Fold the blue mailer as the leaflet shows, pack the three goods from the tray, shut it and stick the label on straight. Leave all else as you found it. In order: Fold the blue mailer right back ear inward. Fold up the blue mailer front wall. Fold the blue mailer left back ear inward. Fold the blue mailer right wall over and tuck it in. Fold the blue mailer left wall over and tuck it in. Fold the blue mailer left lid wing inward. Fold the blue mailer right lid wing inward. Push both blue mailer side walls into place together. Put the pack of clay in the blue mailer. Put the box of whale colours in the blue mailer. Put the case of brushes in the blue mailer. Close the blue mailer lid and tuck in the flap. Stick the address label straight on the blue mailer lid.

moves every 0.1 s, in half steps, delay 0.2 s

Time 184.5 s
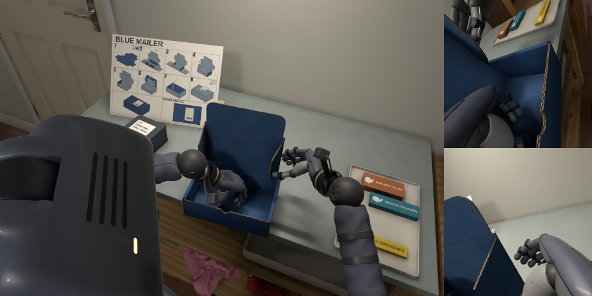C544 R548665404425553540547500588060t515504624i521580625m504580626r488582622l473584609e576674290 L511698394499600500406499465031t515476624i521428625m504431625r488431622l472428609e409660382

R554502465e529486454 Lt500499500i500497502
R535502475500502500500t500503500
Li500497501
hold
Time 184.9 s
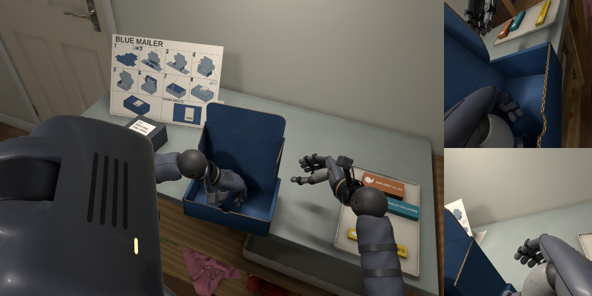C544 R558665397426553542549499587052t515513624i521580625m504580626r488581622l473583609e581671282 L511697394500600500406499465030t515475624i521430626m504431625r488431622l472428609e409660382

hold
hold
Li500498500
hold
R502504504
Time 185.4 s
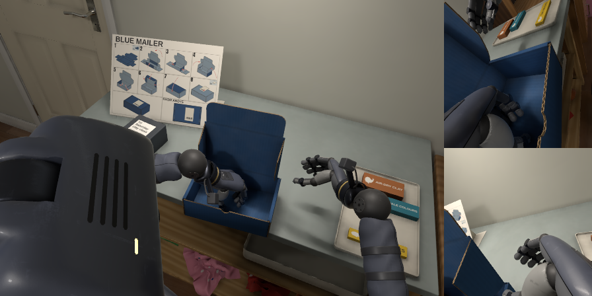C544 R558665397426553542549500587052t515513624i521580625m504580626r488581622l473583609e581671281 L511698394500600500406499465030t515475624i521429625m504431625r488431622l472428609e409660382

Li500499501
Lt500501500
hold
Li500500501
R500502494502492491500t500505500i500495500m500495500r500495500l500494500 L493516499t500502500i500498501m500498500r500497500l500498500
R496500478508476475500 L493490499i500497500
R492498467515464465500i500495500m500495500r500495500l499494500 L493464499r500498500
R489496461516462461500t500504500i500495500m500495500r500495500l499495500 L497442500i500500499
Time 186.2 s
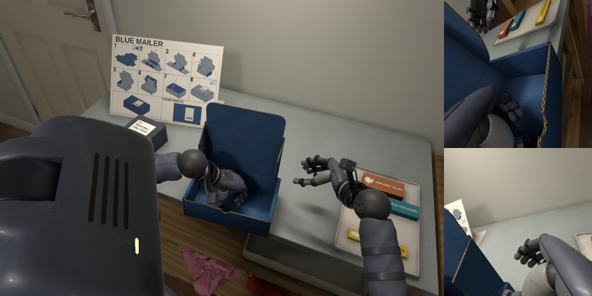C544 R558666396427556539545496589048t515515624i521578625m504578626r488579622l473580609e582670280 L511697394498600499406498465033t515476624i521428626m504430625r488430622l472427609e409660383

R489494458516462461500t500504500i500495500m500496500r500495500 L498434499i500501500
R489496458516462461500 L498434499i500502500
R489498461516462461500t499500500i500499500 L493440502503506500500
R487498463516462461500t500504499i500497499m500498499 L483448501508514499500
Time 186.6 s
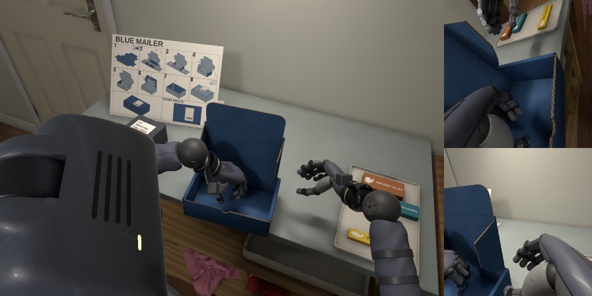C544 R556665387437572527515476596037t515520624i521572625m504572626r488572622l472574609e586666276 L510686394496600499406496465034t515477624i521428626m504429625r488428622l472426609e411654386

R485498466516462461500t500502500i499500500m500499500 L467460501513520501500
R481502470514460459500t500503500i500498500m500499500 L459474499517526499500
R479504479514460459500t500507499i500497500m500498500 L455488500518530497500
R476506487516462461500t500500501i500501500m500501500 L453496502520530499500
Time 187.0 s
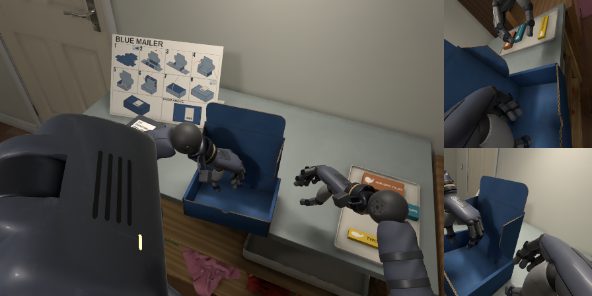C544 R554665379454586521479466592032t515523624i521570625m504570625r488571622l472574609e589663274 L505675394496600506403498475034t515477624i521429626m504429625r488428622l472426609e405650388

R472508492514462462500 L455498503518530500500
R470510495514462462500t500496501 L453498502518530500500
R469512499516462461500 L453498502520530499500e438480486
R466514502516462461500 L453498502520530499500
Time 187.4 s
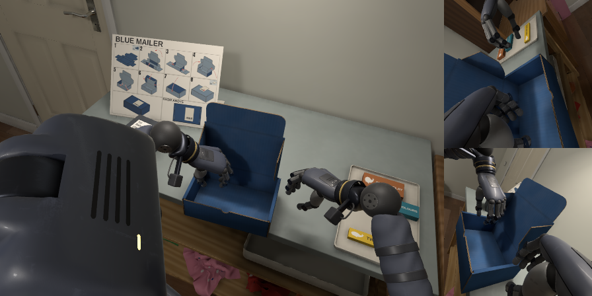C544 R550667376475594521444468577032t515524625i521570625m504571625r488571622l472574609e589661279 L495674395501598521400501498034t515477624i521429626m504429625r488428622l472426609e393647385

R466514505516462461500 L455502503517530499500
R468516507514464462500 L459508504517528499500
R468520507513466464500 L468518507514522499500
R471524506513466466500 L481532510508514499500
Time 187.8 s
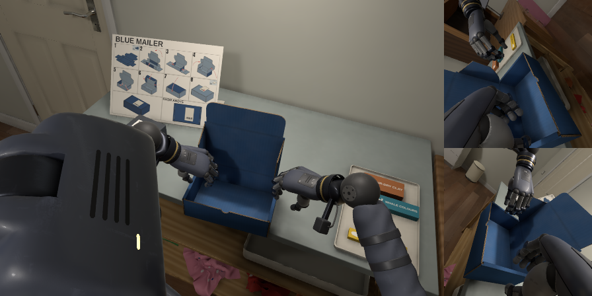C544 R543670377496596528418481554034t515522625i521571625m504571625r488571622l472574609e588660286 L486674396508594534402501521034t515477624i521429626m504429625r488428622l472426609e380643381

R479536509511472472500 L492542512503508500500
R490552515509482481500 L499544513
R498562517505490491500 L504544511
R503566518503496497500 L505544510
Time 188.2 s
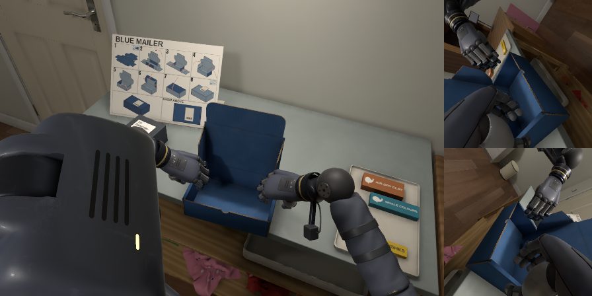C544 R539677379511592537406498533034t515522625i521571625m504571625r488571622l472574609e586661290 L482681399512592538405500530034t515477624i521429626m504429625r488428622l472426609e377645379

R504552514 L503532508
R502526507 L502516504
R500506500
hold
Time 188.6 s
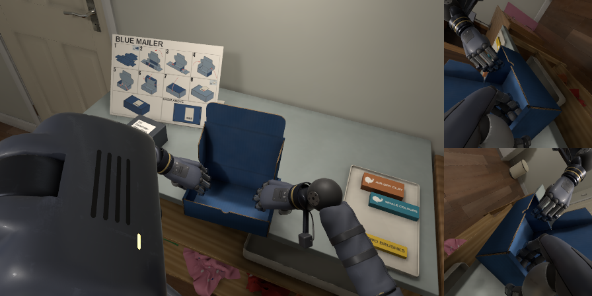C544 R539689383512591539405500530034t515522625i521571625m504571625r488571622l472574609e584664289 L483688401512592538405500530034t515477624i521429626m504429625r488428622l472426609e377648378

hold
hold
R500498500
R498496499 L498496499
R498496496 L498496496
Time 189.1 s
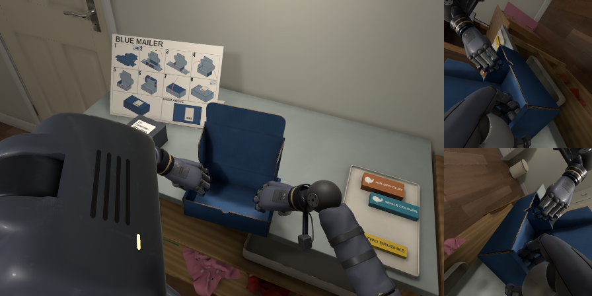C544 R539689383512591539405500530034t515522625i521571625m504571625r488571622l472574609e584664289 L483689401512592538405500530034t515477624i521429626m504429625r488428622l472426609e378648378

hold
L498500499
hold
hold
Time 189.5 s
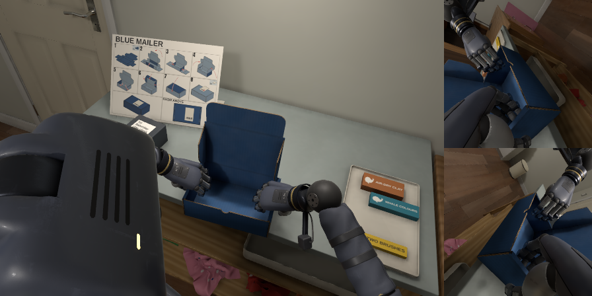C544 R539688382512591539405500530034t515522625i521571625m504571625r488571622l472574609e584664289 L483688400512592538405500530034t515477624i521429626m504429625r488428622l472426609e377648378

Rt500506500i500496500m500495500r500495500l500494500 L500502500t500495500i500506500m500505500r500505500l500505500
R500502500
Rt500506500i500496500m500495500r500494500l500494500 Lt500495500i500506500m500505500r500505500l500505500
Rt500505500i500496500m500495500r500494500l500495500 Lt500496500i500506500m500505500r500505500l500505500
Rt500505500i500496500m500495500r500495500l500495500 Lt500496500i500506500m500505500r500505500l500505500
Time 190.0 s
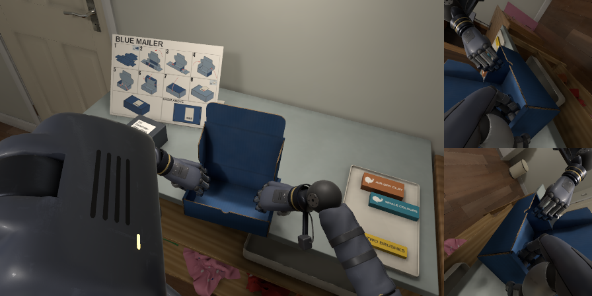C544 R539689382512591539405500530024t515528625i521567625m504567625r488566622l472568609e584664289 L483688400512592538405500530024t515473624i521435626m504434625r488433622l472431609e377648378

Rt500505500i500496500m500495500r500494500l500495500 Lt500496500i500506500m500505500r500505500l500505500
Rt500505500i500496500m500495500r500494500l500495500 Lt500496500i500506500m500505500r500505500l500505500
Rt500505500i500496500m500495500r500494500l500495500 Lt500496500i500506500m500505500r500505500l500505500
Rt500505500i500495500m500495500r500494500l500495500 Lt500495500i500506500m500505500r500505500l500505500
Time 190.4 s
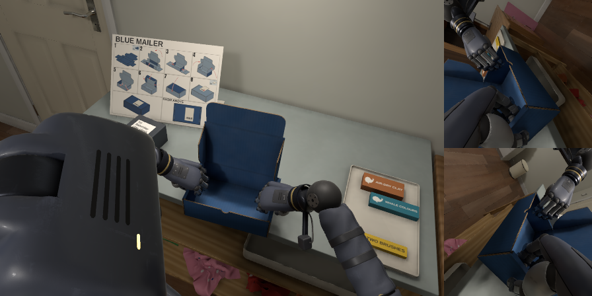C544 R539689382512591539405500530013t515534625i521563625m504561625r488559622l472562609e584664289 L483688400512592538405500530013t515469624i521442626m504440625r488439622l472437609e377648378

Rt500501500i500495500m500495500r500499499l500495500 Lt499500500i500506500m500506500r500505500l500505500
Ri500495500m500499500l500495500 Li500502499m500506500r500505500l500505500
Ri500495500r500500499l500495500 L500502500t500497499i500504498m500501499r500507500l500507500
Rt500508498i500498499m500497499l500497500 Lt501487497i499508497m500501499r500507500l500507500
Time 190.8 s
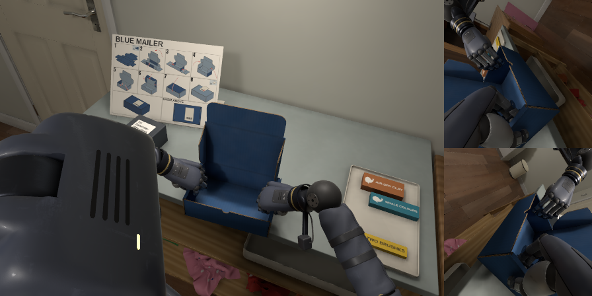C544 R539689382512591539405500530008t515534625i521558626m504557626r488557622l472556609e584664289 L483688400512592538405500530008t515468625i521445627m504445626r488445622l472443609e377648378

Rt501516495i500494498m500494498r500498499 Lt502478493i499509496m501502498r500502499
Rt502524491i500490496m500492497r500497499l501499500 L497502500t503472489i499512494m501505497r501505498
Rt502525490i499488495m500492496 Li499511495
Rm500491496l501498499 L497500500t503473490i499513495m500505498r501504498l501502499
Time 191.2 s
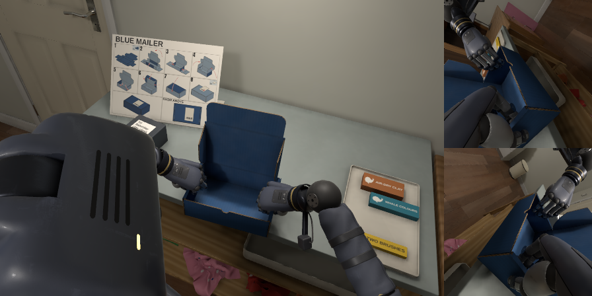C544 R539689382512591539405500530005t515537625i521557626m504557626r488557622l472554610e584664289 L483688400512592538405500530005t515467625i521448626m504447624r487447622l472449610e377648378

R500490500r500497499 L498490499r501505498
R500476500 L500476500
R500456500r501496499 L499458502
R500444500 L499446502l499500500
R501438498 L500438500
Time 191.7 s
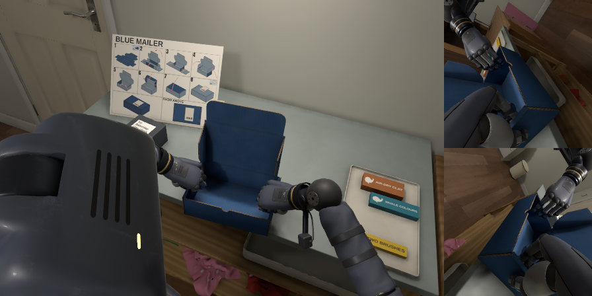C544 R539685382512591539405500530004t515537625i520556625m503557626r487557622l472554609e585663290 L483685400512592538405500530004t515467625i522448626m504447625r488448623l473451609e377646379

R501442498 L500442500
R502464501 L500464500t503473490l501501500
R502488501
hold
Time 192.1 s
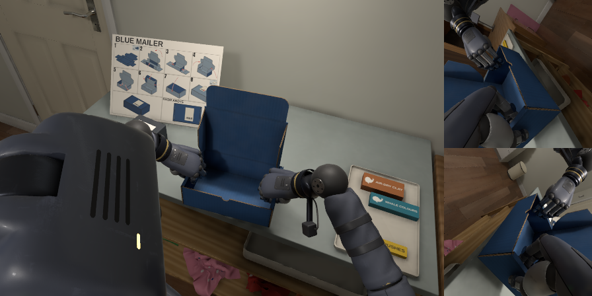C544 R539673382512591539405500530004t515537625i520556625m503557626r488557622l472554609e587659294 L483673400512592538405500530004t515467625i522448626m504447625r488447623l472451609e378642381

hold
B504500500
L498500499 B514500500
B522500500
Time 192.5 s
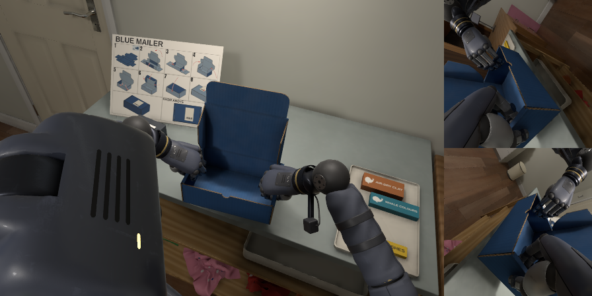C544 R539673383512591539405500530004t515537625i520556625m503557626r488557622l472553609e587659294 L483672400512592538405500530004t515467625i522448626m504447625r488447623l472451609e378642381

B522500500
hold
hold
L494492489503500500500i498512495r500506497l500501500
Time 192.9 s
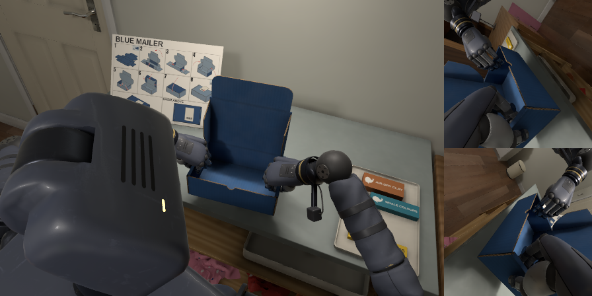C544 R543674391512592538405500530004t515537625i520556625m503557626r488557622l472553609e590659301 L487673409512592537405500530004t515467625i522448626m504447625r488447623l472451609e382642388

hold
L500502503
hold
hold
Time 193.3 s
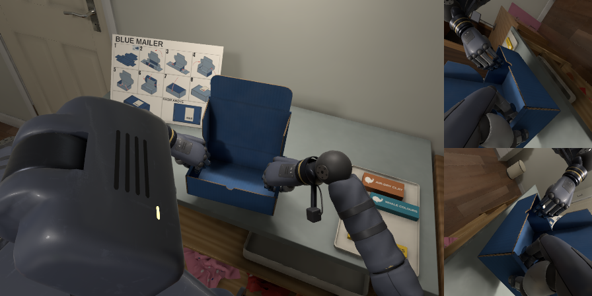C544 R542673389512591539405500530004t515537625i520556625m503557626r488557622l472553609e590659301 L486672407512591539405500530004t515467625i522448626m504447625r487448622l472452609e381642388

hold
hold
Lr502507497
R506502508500500500500 L506502508
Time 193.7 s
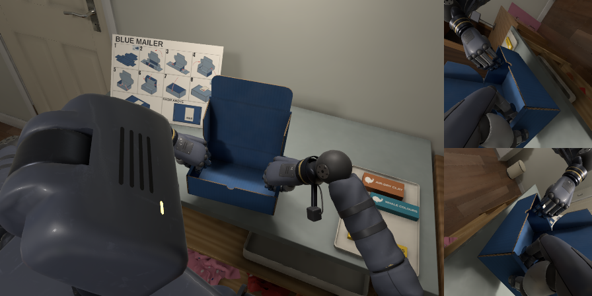C544 R542673389512591539405500530004t515537625i520556625m503557626r488557622l472553609e590659301 L486672407512592539405500530004t515467625i522448626m504447625r487448622l472452609e381642388

R528502535 L528502535
R551502563 L550502562
R562504578500500500500 L562502575
R564504579 L564504576500498500500
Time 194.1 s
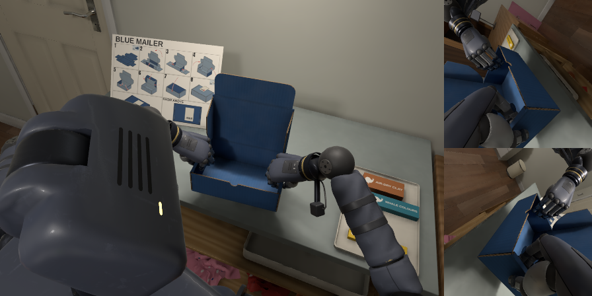C544 R547673396512591539404500529004t515537625i520556625m503557626r488557622l472553609e589657305 L492673414512592539405500530004t515467625i522448626m504447625r487448622l472452609e388643391

R562502575500500500500 L561502574
R558506571 L556506570
R550524559503500500500 L548522558501498498500
R537542543 L536542544
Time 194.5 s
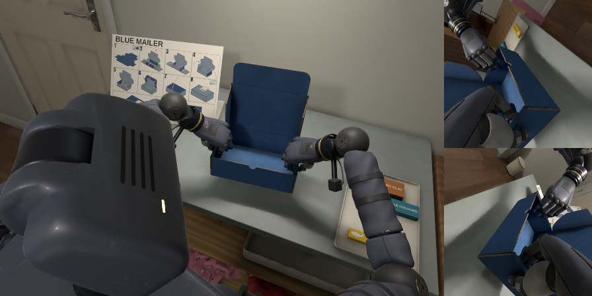C544 R560674413512592538404500528004t515537625i520556625m503557626r488557622l472553609e585653317 L505674430511592538404499530004t515467625i522448626m504447625r487448622l472452609e404644396

R520556523 L519558524
R505560507 L505560507
R498548499 L498548499
R498528499 L498528499
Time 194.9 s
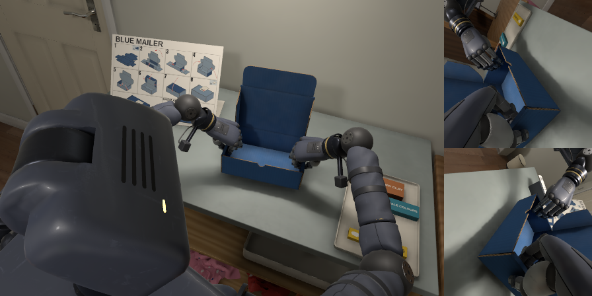C544 R566686419512591539404500528004t515537625i520556625m503556626r488557622l472553609e581655320 L510685436511592538404499529004t515467625i522448626m504447625r487448622l472452609e410648396

R500510500500500500500 L500512500
R501504498 Li498511496m500503499
L500506500
hold
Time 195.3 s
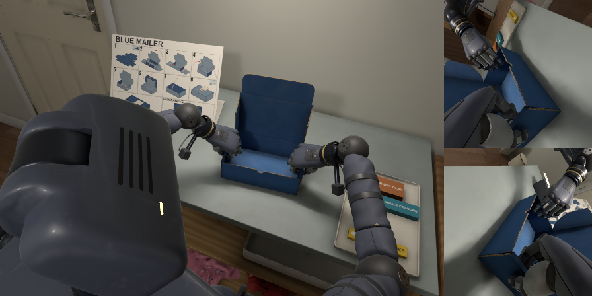C544 R565689419512591540404500528004t515537625i520556625m503556626r488557622l472553609e581656320 L510688436511591539404500529005t515467625i521449626m504447625r488448622l472452609e410650395

Rt502517494i500492497m501493497r500498499l501499500 Lt503480493i500508497m500502499r501505498
R502506501t501505499i500498499m500498499r500499500l501500500 L500508500t501494499i500502500m500501500r500501499
Rt500499500i500501500m500501500r500501500l500501500 Lt500501500i500499500m500499500r500499500l500499500
Rt500498500i500502500m500502500r500503500l500502500 Lt500502500i500498501m500497500r500498500l500497500
R500502500t500497500i500503500m500504500r500504500l500502500 L499502502t500503499i500494501m500496499r500496500l499497500
R500488497t500496500i500504500m500505500r500505500l500506500 L497484497t501503500i500493501m500495500r500494500l500495500
R499468492t500488500i500514500m500512500r500510500l500518500 L495462490t501510499i500483498m500488500r500484500l500482500
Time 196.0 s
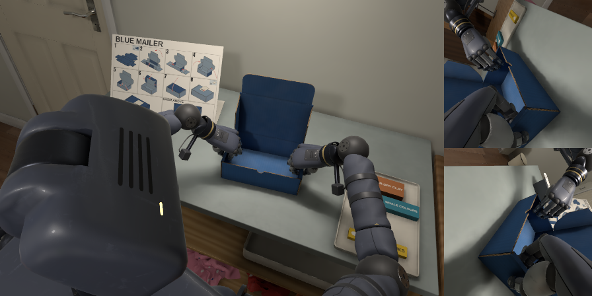C544 R565689419512591539404500528009t515534625i520559625m503559626r488559622l472555609e581656319 L510689436511591539404500529010t514470625i521447626m504445625r487446622l471450609e410650395

R496442486t500482499i500520500m500515499r500515500l500522500 L493438483i500482498m500486501r500488499l501479500e485468511
R494428476t500476499i500525500m501519499r500520500l501525501 L489428482497494497500t500505500i500488498r500491499l501486500e482466511
R490424465499502502500t500480499i501518500m501520499r500516500l501520499 L478440492487482494500i500493500r500494499l501491500
R490434457497510503500r500514500 L469460502477470490500t500498500m500498500r500496500
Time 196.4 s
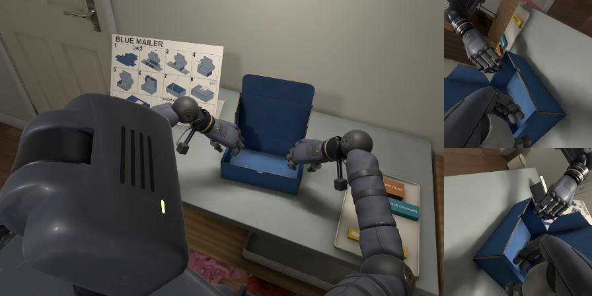C544 R565678416512591539404500528044t515517625i520579626m503575625r488575622l471578610e584654318 L508677433511592538404501527033t515479624i520431625m504431625r487432622l472430609e407645396

R500454463495528509500m500508500r500509500l501505498 L465474512471464488500
R511476475494544513500 L464486514471462488500
R519490487493552515500 L463490515469460489500
R521494494493556515500 L464492517469460489500
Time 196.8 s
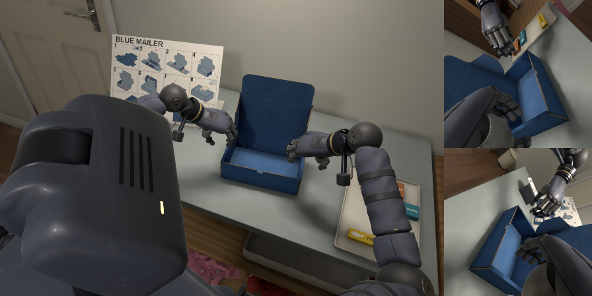C544 R565668408514593534411496546069t515505624i521588625m504589625r488589622l473587610e588653311 L501671434511597523401511501034t515477625i520429626m504429625r487429621l472426610e401644395

R523496498491556516500l499504499 L464492517471460488500
R523498498491554516500 L463492515471462488500
R524498497491554513500 L463490515471462488500
R524498497491554513500 L463492515471462488500
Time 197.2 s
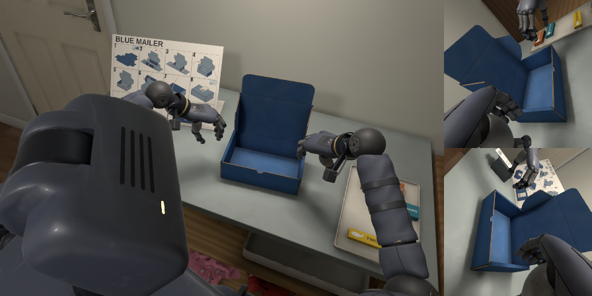C544 R570667407514596522438491578069t515504624i521588625m504589625r488589622l473590609e590654308 L493669437516599504406517469034t515477625i520429626m504429625r487429621l472426610e394645393

R525500498493556515500 L463492515471462488500
R528500501493556515500 L465494512474464491500
R530498502493554515500 L479496509484478494500
R536498502493554515500
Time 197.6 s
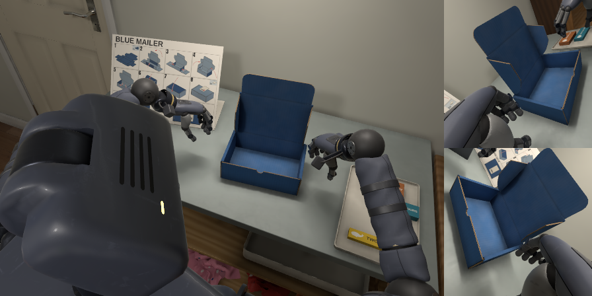C544 R575667406511599511475492597069t515504624i521588625m504589625r488590622l472591609e590654307 L486668439525596489420515441034t515477625i520429626m504429625r487429621l472426610e388645390

R546500505494556513500
R557502510494554513500
R573506516496544510500
R587508525498532506500
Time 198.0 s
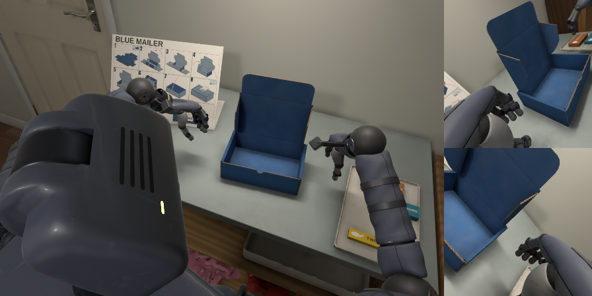C544 R585667407503600503516497599069t515504624i521588625m504589625r488590622l472591609e589654310 L485667440527596488422514438034t515477625i520429626m504429625r487429621l472426610e387645390

R596510530499522502500
R596514530501516498500
R590526528503512497500
R581538525503510497500
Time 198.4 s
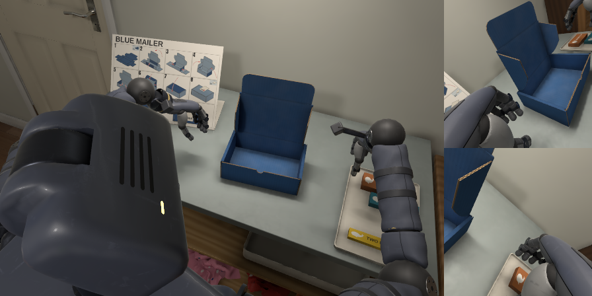C544 R604670413500600501535499594069t515504624i521588625m504589625r488590622l472591609e588650315 L485668440527596488422514438034t515477625i520429626m504429625r487429621l472426610e387645390

R567552524501508498500
R551558518501504498500
R526538509501502498500
R507512504
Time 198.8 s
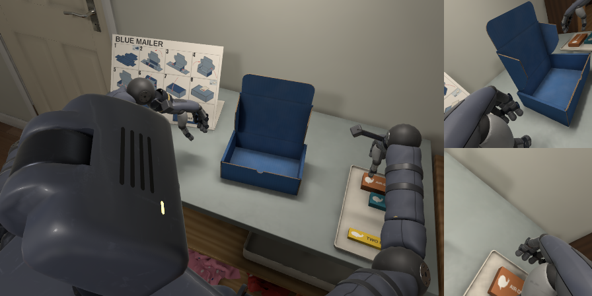C544 R619680418501600502541498591069t515504624i521588625m504589625r488590622l472591609e586648320 L485668440527596488422514439034t515477625i520429626m504429625r487429621l472426610e387645390

hold
R500500497501500498500
hold
R500500500
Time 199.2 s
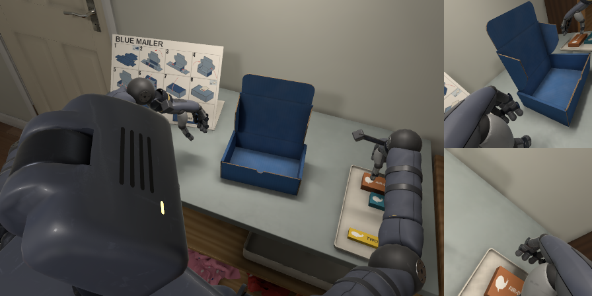C544 R620682418501600503541497591069t515504624i521588625m504589625r488590622l472591609e585648320 L485667440527596488422514439034t515477625i520429626m504429625r487429621l472426610e387645390

hold
L498500499
R499498502
R499498502
hold
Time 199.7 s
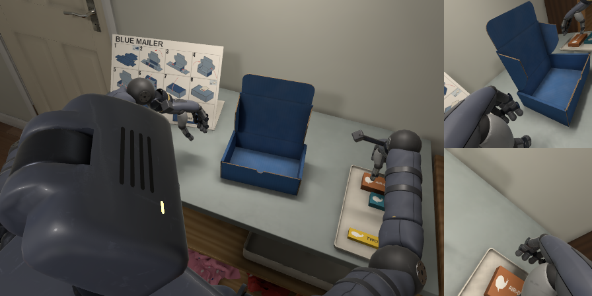C544 R620682418501600503541497591069t515504624i521588625m504589625r488590622l472591609e585648320 L485668440527596488422514439034t515477625i520429626m504429625r487429621l472426610e387645390

hold
R498526496504498498500
R495552493507496498500e502528473
R498562493
R500552497503500500500
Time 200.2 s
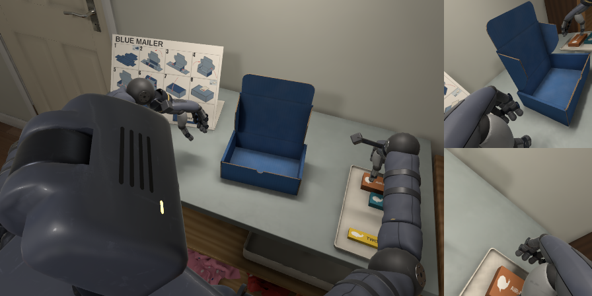C544 R619687418502600505540494592069t515504624i521588625m504589625r488590622l472591609e585651318 L485668440527596488422514439034t515477625i520429626m504429625r487429621l472426610e387645390

R499538502
R499524502
R505510507
R509504511
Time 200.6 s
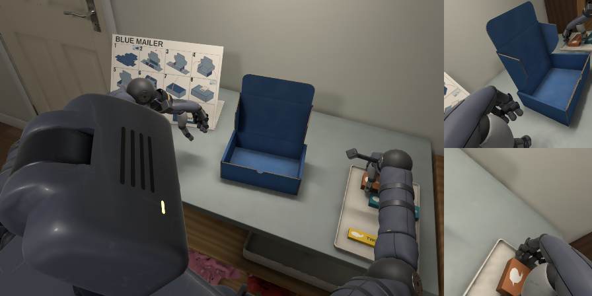C544 R619695418502600506539493592069t515504624i521588625m504589625r488590622l472591609e584654317 L485668440527596488422514439034t515477625i520429626m504429625r487429621l472426610e387645390

R516500509
R521500503
R531498495t500502501
R537500487t500503501
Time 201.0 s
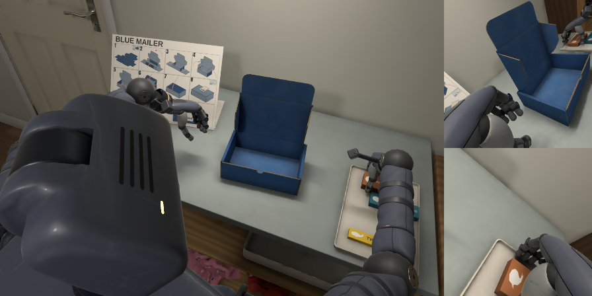C544 R622696419502600506539493592070t515503624i521588625m504589625r488590622l472591609e583652320 L485668440527596488422514439034t515477625i520429626m504429625r487429621l472426610e387645390

R543502481
R541502483
R525500490t499503500i499500500
R508500497
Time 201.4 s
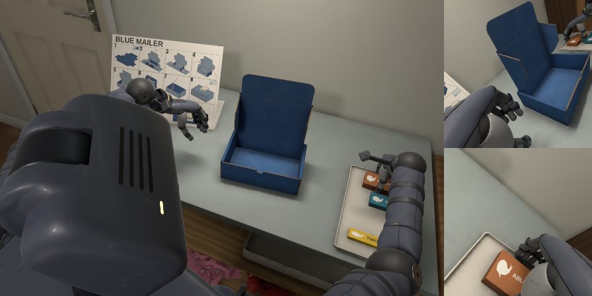C544 R631696416502600507539493592069t516504625i521589625m504589625r488590622l472591609e585650320 L485667440527596488422514439034t515477625i520429626m504429625r487429621l472426610e387645390

hold
Rt499501500
hold
Rt500499500
R501502498
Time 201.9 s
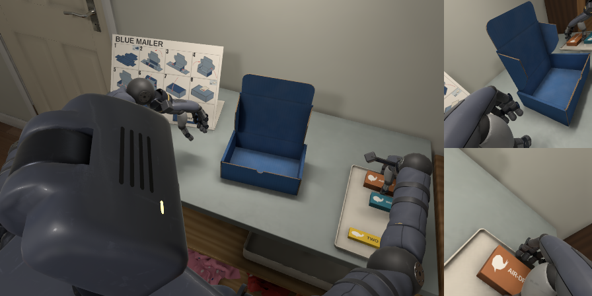C544 R632696416502600507539493592068t515505625i521589625m504589625r488590622l472591609e585649320 L485668440527596488422514439034t515477625i520429626m504429625r487429621l472426610e387645390

R501504498i501500500
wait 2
R503502497t500503500i500495500m500495500r500496500l500495501
R502502494500502500500
R504502493500504500500t500503500m500495500l500495500
R502500494498504499500t500503500i499494500m500495500r500496500l500496500
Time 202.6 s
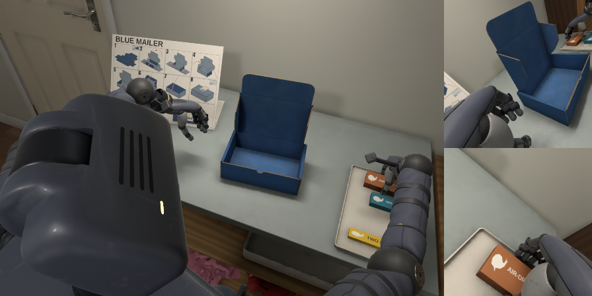C544 R632696415503600507540492591065t515507625i522588625m504585625r488587622l472587610e585650319 L485668440527596488422514439034t515477625i520429626m504429625r487429621l472426610e387645390

R501496498t500503500i500495500m500495500r500495500l500496500
Rt500503500i500495500m500495500l500495500
Rt500504500i500495500m500499500r500495500
Rt500501500i500499500r500494499l500496500
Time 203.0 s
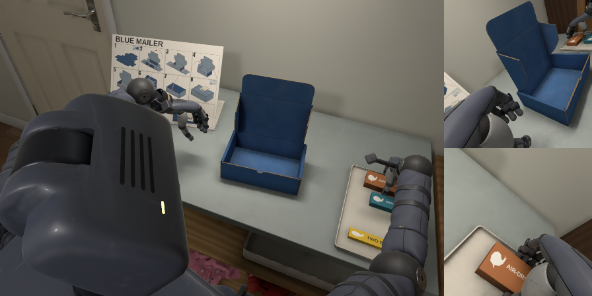C544 R633696414503600506542493591056t515510625i521581625m504581625r488582622l472582609e585650318 L485668440527596488422514439034t515477625i520429626m504429625r487429621l472426610e387645390

Rt500506500i500498500m500499500
Rt500511499i500496499m500497499r500499500
Rt500512499i500495500r500499500
Rt500513499i500494500m500496500l500498500
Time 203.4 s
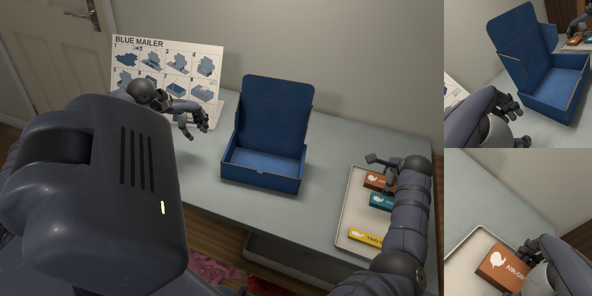C544 R633696414503600506542493591054t515511625i521580625m504580625r488579622l472578609e585650318 L485668440527596488422514439034t515477625i520429626m504429625r487429621l472426610e387645390

Ri500493500m500495500
hold
hold
Rm500496499
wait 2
R500478500
R498454499
R490424499
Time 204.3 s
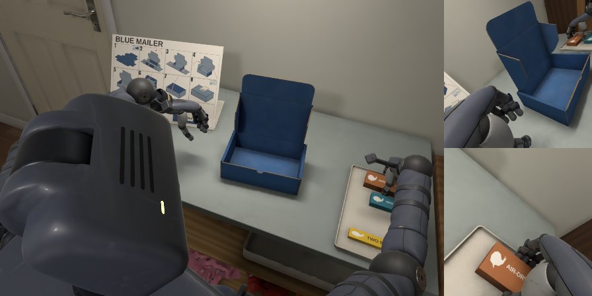C544 R633695414503600506541493591053t515511625i521580626m504579625r488579622l472576609e586650318 L485668440527596488422514439034t515477625i520429626m504429625r487429621l472426610e387645390

R480406496500498500500 L498498499
R468400494
R455406490499496502500
R432428486497492503500
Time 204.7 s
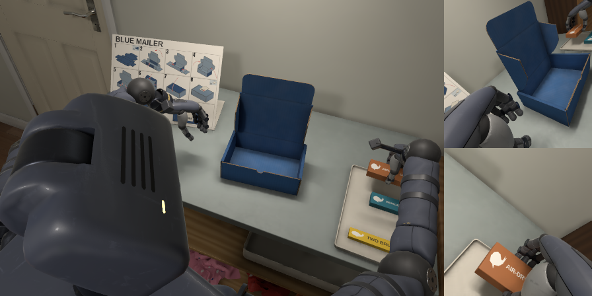C544 R629677414503600506541493591053t515511625i521580626m504579625r488579622l472576609e589647316 L485667440527596488422514439034t515477625i520429626m504429625r487429621l472426610e387645390

R411454484497490503500e511506475
R398480480496490502500
R392494478497488500500
R389500478496488502500
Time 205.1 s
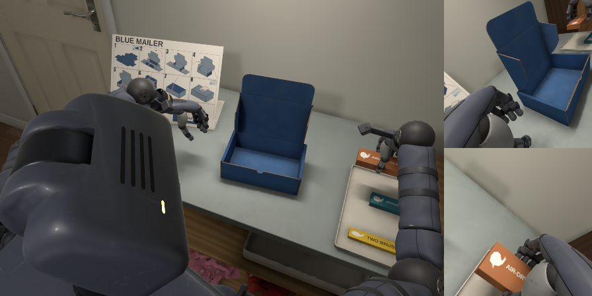C544 R611666410502600505535495593053t515511625i521580626m504579625r488579622l472576609e591648311 L485668440527596488422514439034t515477625i520429626m504429625r487429621l472426610e387645390

R389500481497488503500
R388500485499488502500
R389500488499490502500
R389500497499490502500
